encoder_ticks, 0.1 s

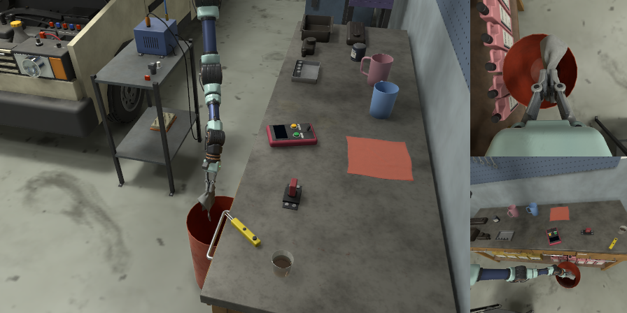R joints 10 26 35 -19 -33 -147, 533 -134 645, 44 -25 -86, -49 -87 0, 4. Torso joints 285. Base. Camera 1804 -320 1911, -74 18 -64, 25 97 -1
2160,2344,2445,1836,1670,374,4,285,0,0,2048

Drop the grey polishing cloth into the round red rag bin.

2161,2336,2468,1846,1657,359,2,260,0,0,2048
